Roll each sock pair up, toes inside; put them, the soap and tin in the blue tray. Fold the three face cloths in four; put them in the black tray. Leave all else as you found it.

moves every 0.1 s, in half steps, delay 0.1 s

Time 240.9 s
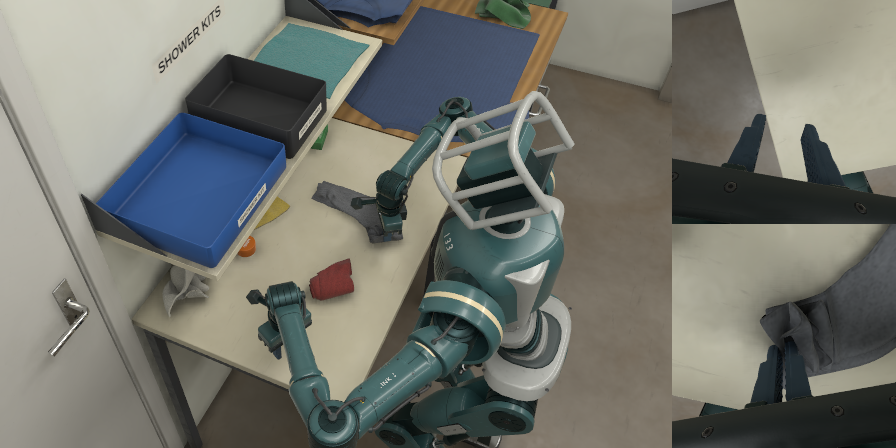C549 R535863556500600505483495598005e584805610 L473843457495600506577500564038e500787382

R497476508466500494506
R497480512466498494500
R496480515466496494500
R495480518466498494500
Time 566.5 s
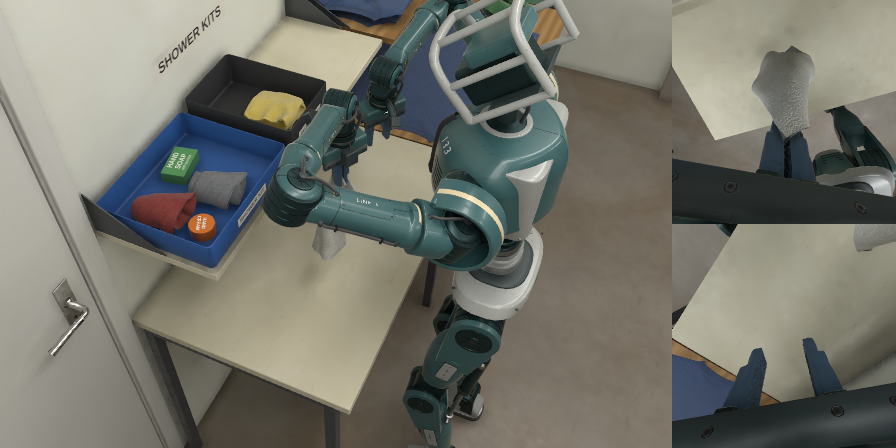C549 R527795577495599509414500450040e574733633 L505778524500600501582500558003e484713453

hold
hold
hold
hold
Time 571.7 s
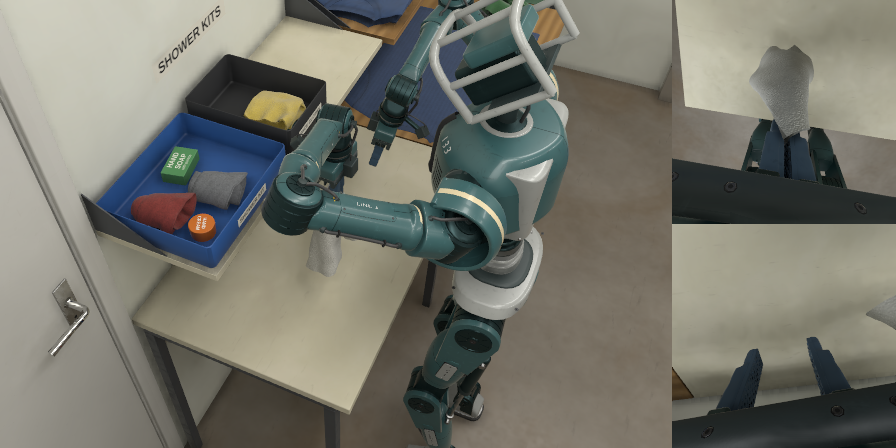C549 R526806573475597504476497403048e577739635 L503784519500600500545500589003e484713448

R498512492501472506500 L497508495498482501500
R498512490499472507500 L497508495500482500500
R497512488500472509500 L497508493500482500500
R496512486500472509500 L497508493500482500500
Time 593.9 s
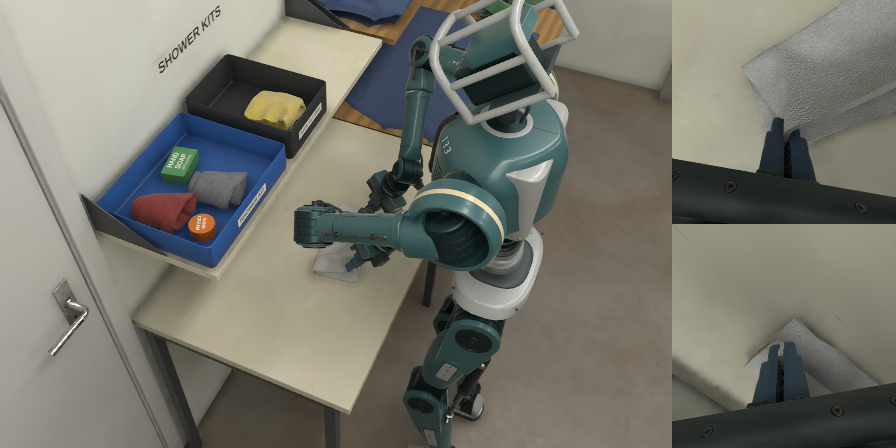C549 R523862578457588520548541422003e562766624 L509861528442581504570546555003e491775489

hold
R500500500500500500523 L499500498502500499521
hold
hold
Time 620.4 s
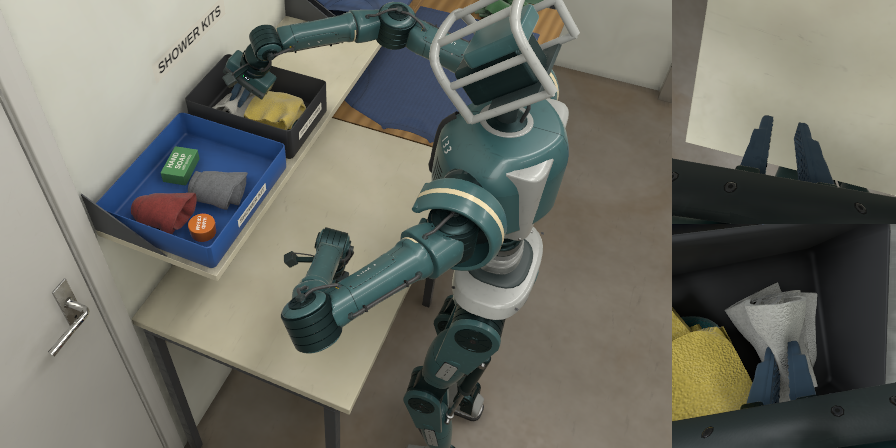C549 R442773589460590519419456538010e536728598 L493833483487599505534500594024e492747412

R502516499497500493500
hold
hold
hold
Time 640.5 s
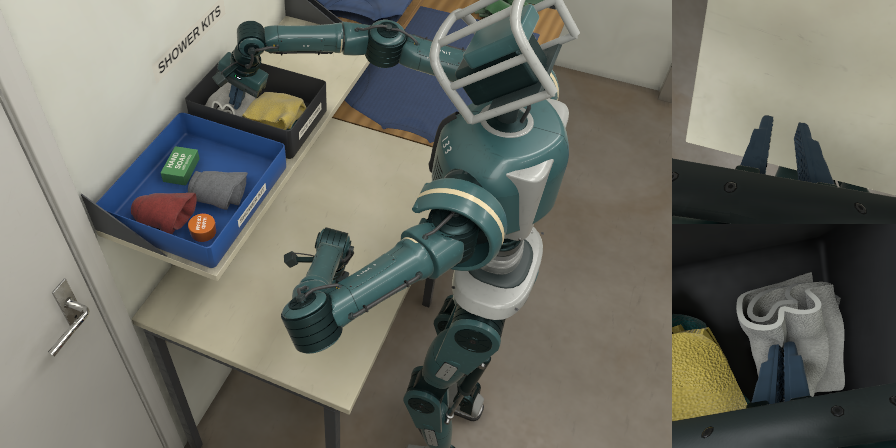C549 R440777591471595513414468539004e531732588 L493833483487599505534500594024e492747412

R498504501500500500510
hold
hold
R500504500
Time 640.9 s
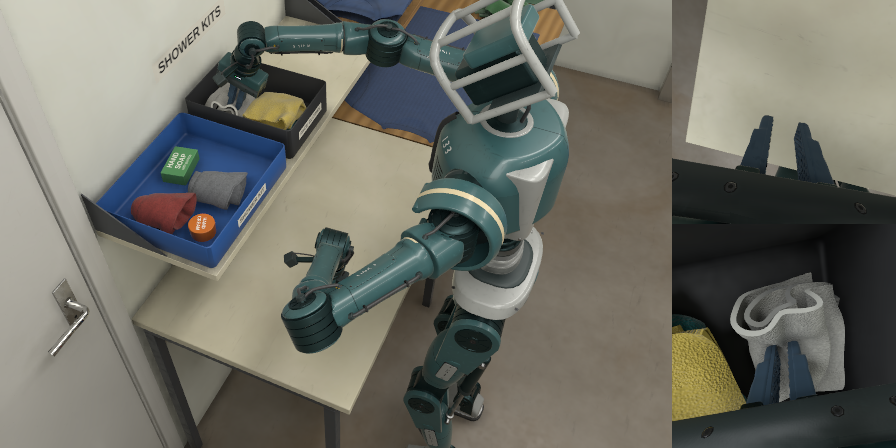C549 R440777591471595513414468539010e531732588 L493833483487599505534500594024e492747412

hold
hold
R500498500
R502492499
R502486499
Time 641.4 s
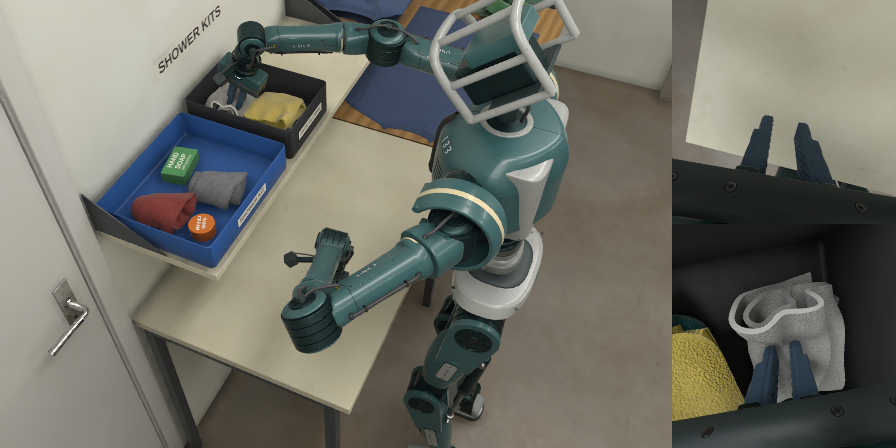C549 R440777591471595513414468539013e531732588 L493833483487599505534500594024e492747412

R503482501500502500500
R504476500
R504474498
R502476499
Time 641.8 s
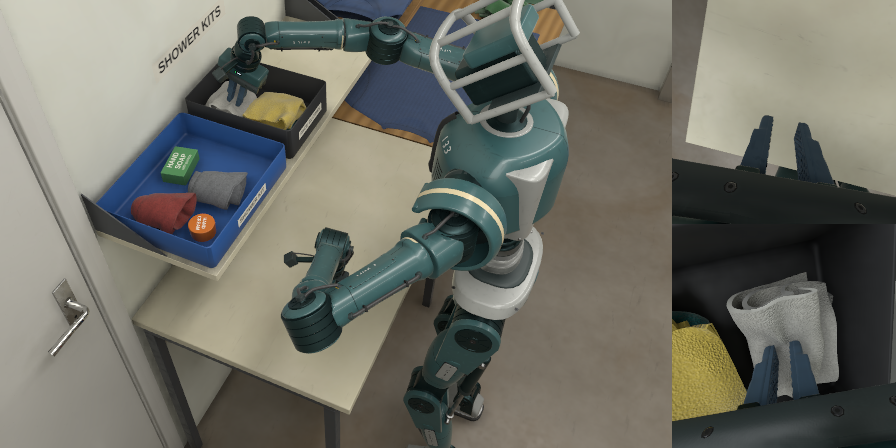C549 R441774591471595514414468540014e531730588 L493833483487599505534500594024e492747412

R502478499
R504476498
R504476498
R502478499
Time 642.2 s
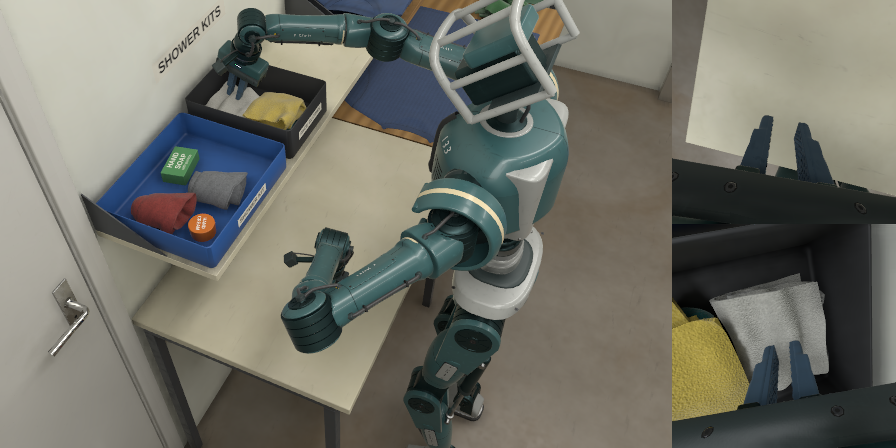C549 R441768591471595513414468540014e532727587 L493833483487599505534500594024e492747412

R502478499
R502482499
R502486499
hold
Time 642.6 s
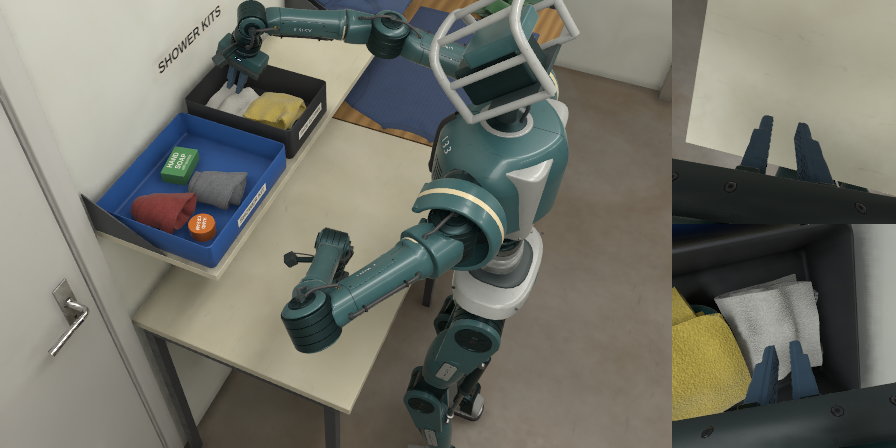C549 R442763591471595513414468540014e532725586 L493833483487599505534500594024e492747412

hold
R500500500
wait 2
R502492495501500502536
R503482488
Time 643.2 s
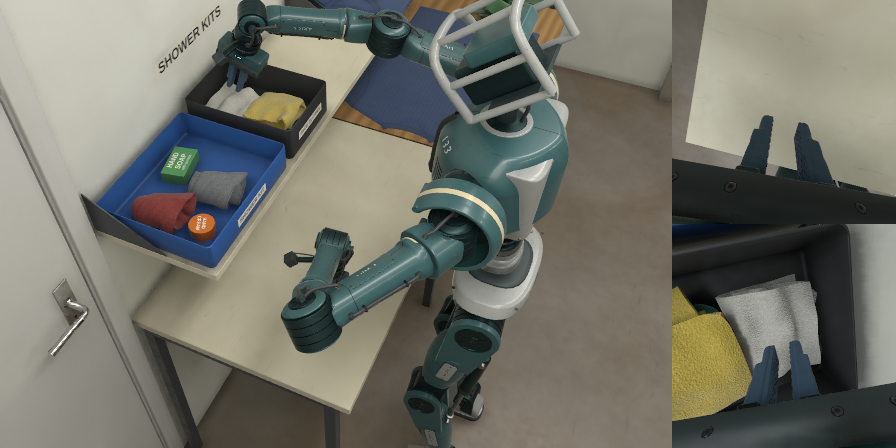C549 R442762591471595513414468540014e532725586 L493833483487599505534500594024e492747412

R505468482502500504500
R506460475503500505500
R507458472503500505500
R510462469502500504500
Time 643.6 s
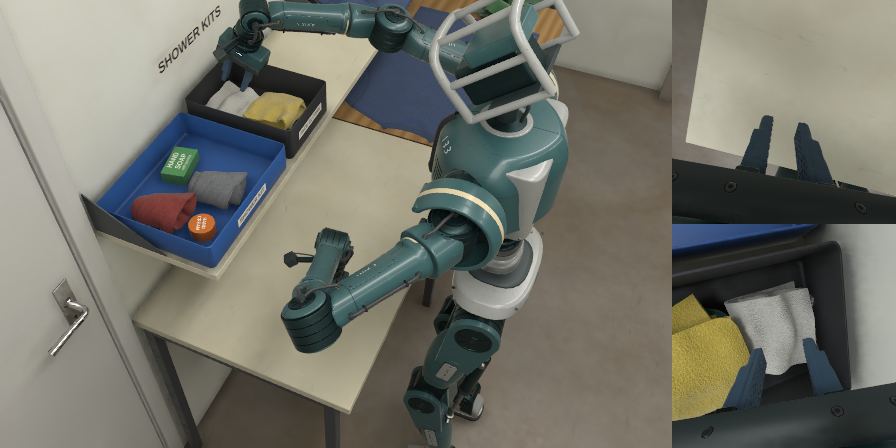C549 R443758588469594514415465540040e533721587 L493833483487599505534500594024e492747412

R511470462502498504500
R512476459
R513478457501500502500
R515480456501500502500
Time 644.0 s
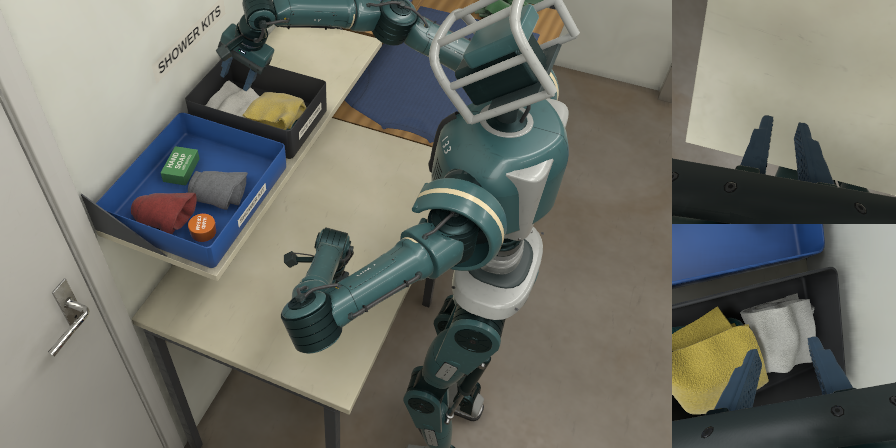C549 R445750579465592516416462538050e535717588 L493833483487599505534500594024e492747412

R516482453502500504500
R516482457
R513486465
R508490474500500500500
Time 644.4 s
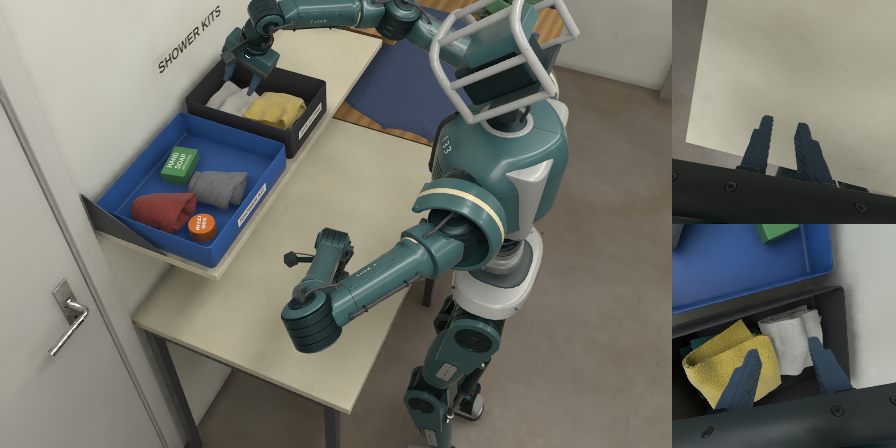C549 R448745570463592517417460538050e536713587 L493833483487599505534500594024e492747412

R504496485
hold
hold
hold
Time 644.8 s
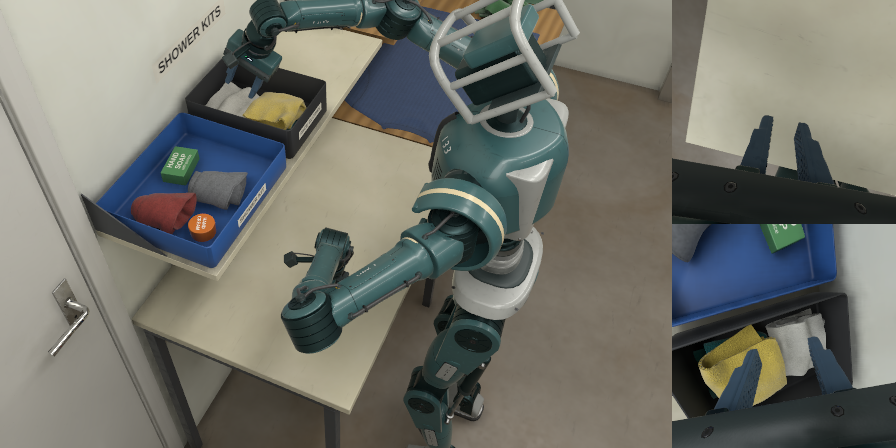C549 R449744566463591517417460538050e536712586 L493833483487599505534500594024e492747412

R518496505502498499530 L500500500500500500540
R539492508501494497500 L500500500500500500540
R564488514501490493500 L500500500500500500540
R580486520500488491500 L500500500500500500540
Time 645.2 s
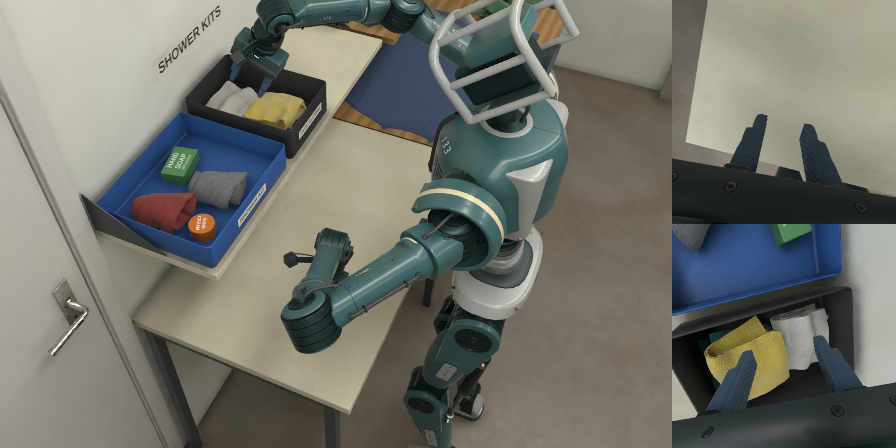C549 R453743567464592517416460536060e538711590 L493833483487599505534500594036e492747412

R589484520502486490500 L500500500500500500535
R591484520502486490500
R589488520502486490500
R589492525502486490500
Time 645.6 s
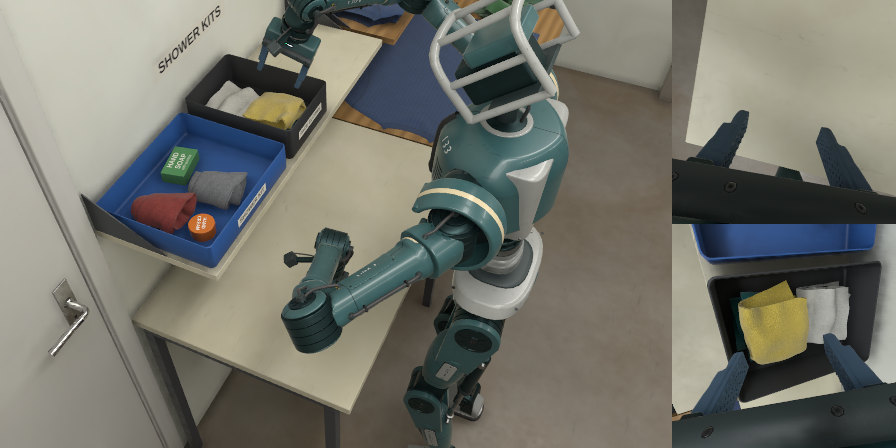C549 R473740572468594514410465526080e548708604 L493833483487599505534500594076e492747412

R588498532501484488500
R586506537500484487500
R581514542500484487500
R579518543501482488500e560512547
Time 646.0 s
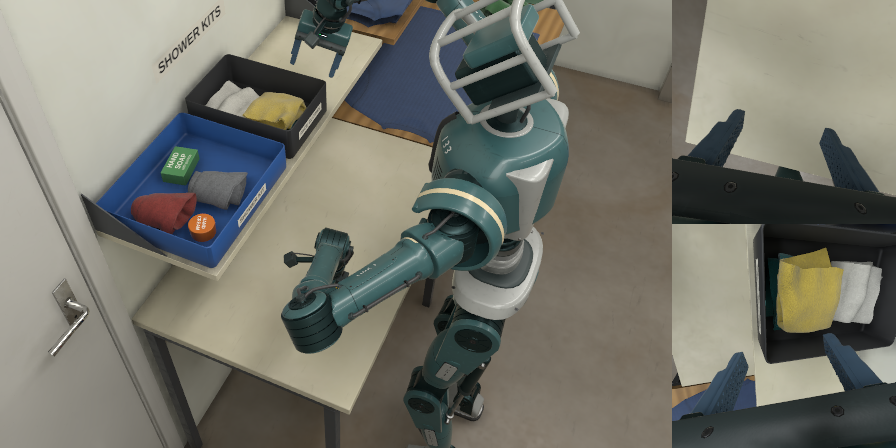C549 R489740577473595512406471517080e560709616 L493833483487599505534500594080e492747412

R578520545502482486500
R577522548502482486500
R576522549500482487500
R576524549501482488500
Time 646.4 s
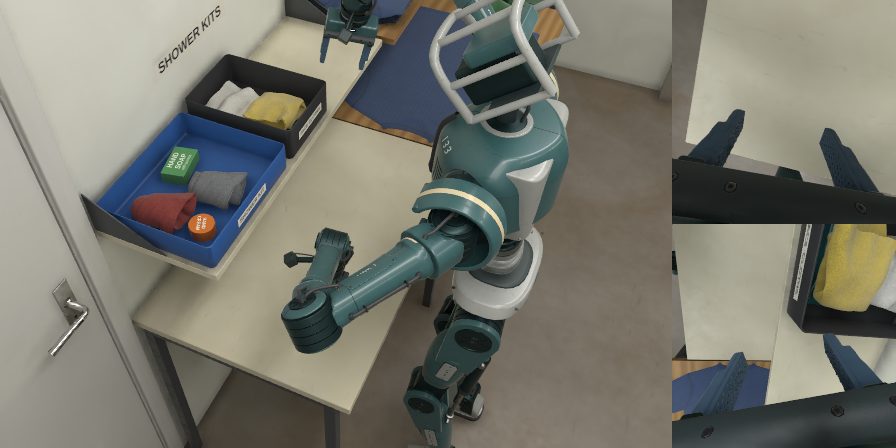C549 R508744588481598510402480502080e573712626 L493833483487599505534500594080e492747412

R577524546501484488500
R577522546500484487500
R576522549500482487500
R576522549502482486500
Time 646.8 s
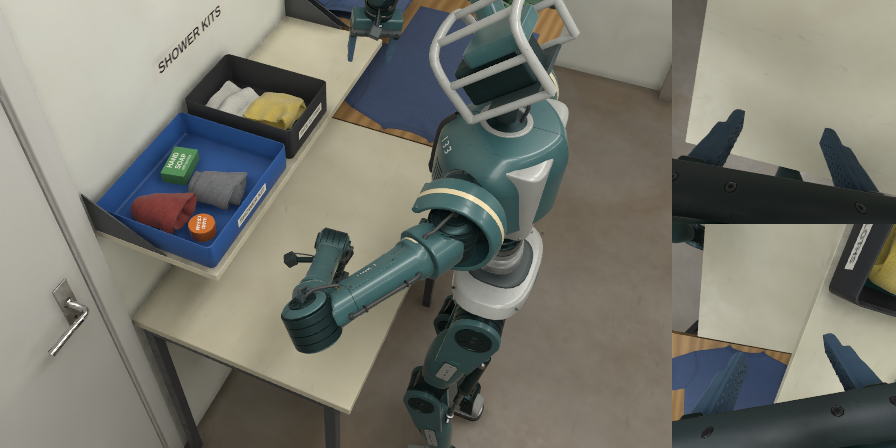C549 R524749598488599508401489490080e587719633 L493833483487599505534500594080e492747412

R576522549503482488500e571528515
R572522546501484488500e571526511
R559518537500486491500
R543512526501490493500
